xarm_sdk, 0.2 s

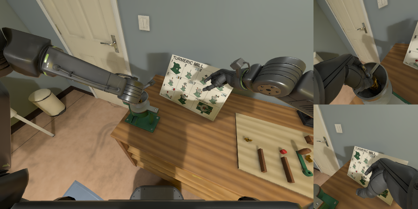R 483 -199 322, 22 60 -77, 94 -34 0, 27, tips 12 12 105, 12 67 105, 6 37 62, -8 33 55, -18 33 50. L 522 92 218, 28 -22 -93, -77 -63 -8, 11, tips 13 -24 104, 12 -57 106, 6 -38 52, -8 -36 47, -18 -35 43. Base. Head 0 49. Camera 137 -2 599, 66 0 -76, 0 -100 0
right.set_servo_cartesian([483.0, -198.9, 322.0, -180.0, -39.9, 69.9])
right.set_gripper_position(282)
right.move_thumb(12.4, 12.2, 104.7)
right.move_index(12.2, 66.5, 105.5)
right.move_middle(5.6, 36.5, 62.4)
right.move_ring(-8.4, 33.5, 55.3)
right.move_little(-17.6, 33.1, 50.1)
left.set_servo_cartesian([521.8, 91.9, 218.3, -175.1, -20.3, -52.3])
left.set_gripper_position(118)
left.move_thumb(13.4, -23.9, 103.8)
left.move_index(12.5, -57.2, 105.6)
left.move_middle(5.9, -38.2, 52.4)
left.move_ring(-8.3, -35.7, 47.3)
left.move_little(-18.4, -34.7, 43.1)
base.move(0.0, 0.0, 0.0)
head.move(0.0, 48.7)

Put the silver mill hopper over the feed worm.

right.set_servo_cartesian([482.7, -198.7, 322.2, -180.0, -39.9, 69.9])
right.move_thumb(12.7, 11.5, 105.0)
right.move_index(12.1, 66.9, 105.5)
right.move_middle(5.6, 36.5, 62.5)
right.move_ring(-8.4, 33.4, 55.2)
right.move_little(-17.7, 33.2, 49.9)
left.set_servo_cartesian([513.2, 99.9, 245.1, -175.1, -20.3, -52.3])
left.set_gripper_position(180)
left.move_thumb(13.3, -17.0, 103.8)
left.move_index(12.5, -63.2, 105.6)
left.move_middle(5.9, -37.2, 54.4)
left.move_ring(-8.4, -35.0, 47.8)
left.move_little(-18.1, -34.8, 43.2)
base.move(0.1, -0.3, 0.0)
head.move(0.1, 48.7)
